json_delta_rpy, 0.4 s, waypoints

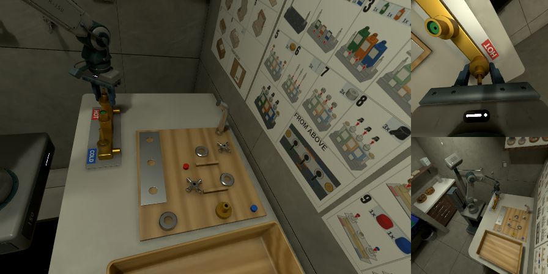R 358 276 952, 0 0 -100, -84 55 0, 44. Base. Camera 447 -379 1432, 33 64 -70, 94 -28 19

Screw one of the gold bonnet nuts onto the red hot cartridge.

{"arm": {"position": {"x": -0.5, "y": -0.2, "z": 0.2}, "rotation": {"roll": 0.1, "pitch": 0.0, "yaw": -13.0}, "grip": 0.35}, "base": {"forward": 0.0, "left": 0.0, "turn_left": 0.1}}
